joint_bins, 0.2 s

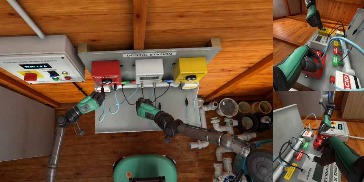R joints 124 12 -147 108 164 25 -95, 522 26 259, 77 0 -64, 0 100 0, 11, tips 15 29 124, 15 65 125, 7 44 74, -10 40 66, -22 39 60. L joints 24 46 -28 75 139 -46 -131, 577 238 198, 73 -38 -56, -1 82 -57, 0, tips 15 -39 124, 16 -58 125, 7 -44 66, -10 -42 59, -22 -41 53. Torso joints 426. Camera 333 77 1156, 26 -2 -97, -4 -100 1

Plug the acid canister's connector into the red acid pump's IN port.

128 128 128 128 128 128 128 30 128 128 128 128 128 128 128 128 128 128 128 128 128 128 128 129 127 128 127 128 128 128 0 128 126 127 128 130 127 128 128 128 128 128 128 128 128 128 128
